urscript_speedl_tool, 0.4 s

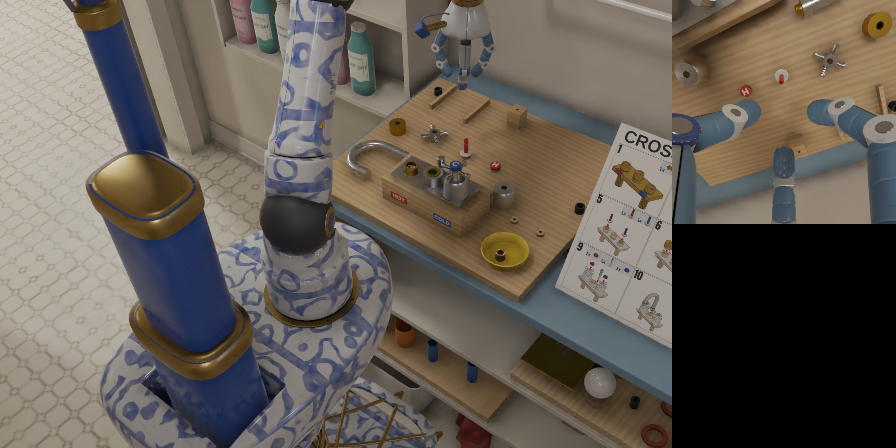R 150 838 1221, -5 100 -3, 10 4 99, 40, tips 0 -28 147, 25 14 147, -24 14 146. Base. Camera 1799, -7 70 71, 99 10 0

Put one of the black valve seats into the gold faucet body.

speedl(in_tool([0.053, 0.249, 0.081, -0.07, -0.06, 0.13]), a=5)
rq_move(182)
set_thumb([0.000, 0.000, 0.000])
set_index([0.000, 0.000, 0.000])
set_middle([0.000, 0.000, 0.000])
set_base([0.000, 0.000, 0.000])
